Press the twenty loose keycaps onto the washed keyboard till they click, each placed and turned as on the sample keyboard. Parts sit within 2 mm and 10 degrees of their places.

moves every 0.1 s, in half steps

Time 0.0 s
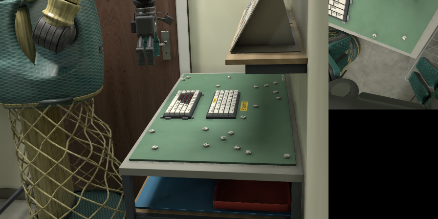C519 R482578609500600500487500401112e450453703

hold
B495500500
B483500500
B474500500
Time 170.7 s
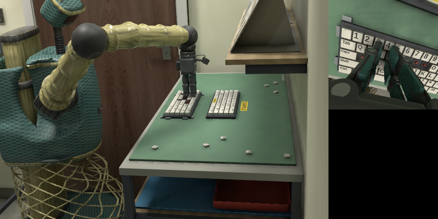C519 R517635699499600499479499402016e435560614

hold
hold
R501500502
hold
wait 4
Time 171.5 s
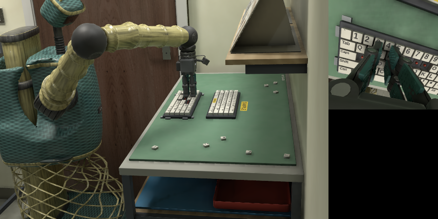C519 R517636699499600499479499402016e435560614

R500500500500500500510
hold
R500500500500500500505
hold
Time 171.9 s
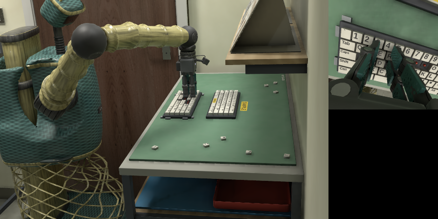C519 R517636699499600499479499402022e435560614

hold
R499496503
R501492502499500498503
R503490501497500492500
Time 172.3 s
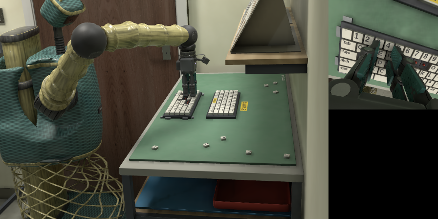C519 R517635699500600499479499402026e435559614

R504492499498500487500
R504494499498500489500
R502498499499500496500
hold
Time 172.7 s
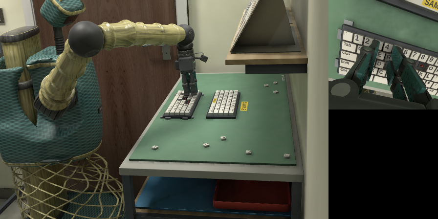C519 R517634699506600498479499402025e433558614

R500500500
R501500502500500500475
R501500502
hold
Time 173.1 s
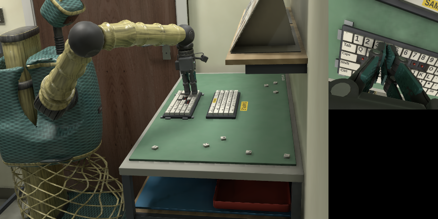C519 R518634699506600498479499402005e433558614

hold
hold
R498506501
R498512501
R500518500e507510495
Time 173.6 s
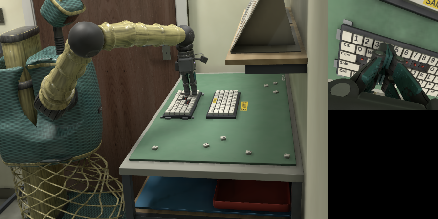C519 R517635699506600498479499402000e433558614

R500522500e509512496
R500528500e508510497
R501534502e509510499
R500536500
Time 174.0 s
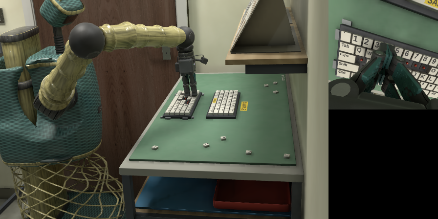C519 R517636699506600498479499402000e434559613

hold
R500536500
hold
R500532500
R500508500
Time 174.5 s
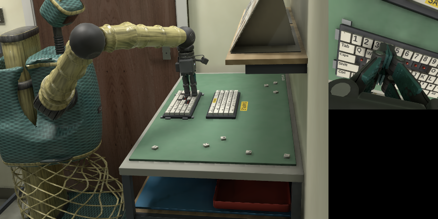C519 R517636699505600498479499402000e434559613

R501476502498500497524
R512454506498500494500e492484510
R527444515498498489500e501482516
R557456524497496485500e519480531
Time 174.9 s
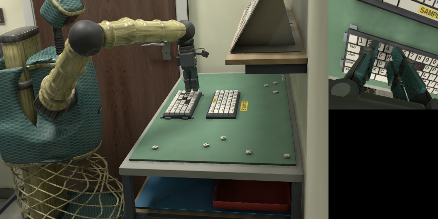C519 R520628700509600497480499402030e433557616

R585468536495496479500e536478545
R600482543496496476500e546484553
R604494545496494473500e549490556
R607498546496494473500e549494556
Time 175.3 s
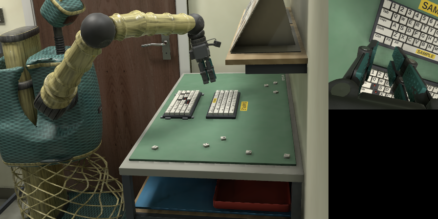C519 R541624708525597494483499401030e442553627

R607496546496494473500e550496555
R607496546498494472500e549500554
R607498546497494471500e547504555
R607498546497494471500e547506558
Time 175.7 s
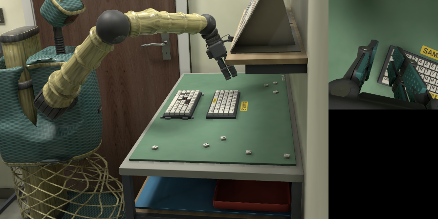C519 R564623718543590493487498401030e454553639

R607498546498494472500e546508556
R606508544498494472500e549516556
R604522542498494472500e550522555
R596534541499494474500e550526551
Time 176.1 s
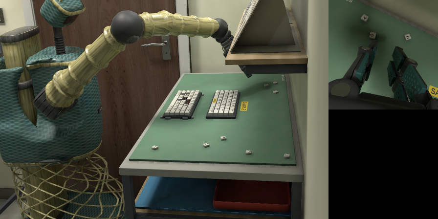C519 R587625727559580493491498400030e465557652

R584538537500496476500e545526547
R559532525499496481500e530522533
R535520515499498488500e518514519
R516506506500498493500
